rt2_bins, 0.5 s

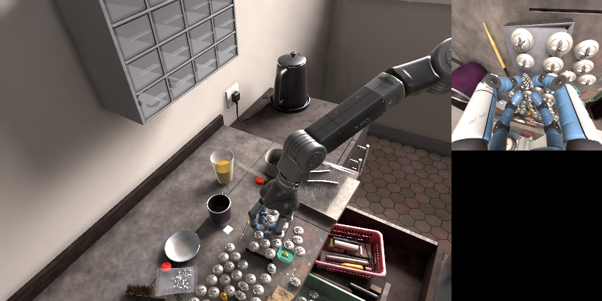R 350 -542 824, 35 -22 -91, 66 75 8, 28, tips 0 -22 147, 22 0 146, 0 22 146, -22 0 146. Camera 744 -301 1515, -57 -49 -66, -58 81 -10

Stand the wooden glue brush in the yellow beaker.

0 131 130 132 137 127 128 186 128 124 128 132 128 128 128 133 128 123 128 128
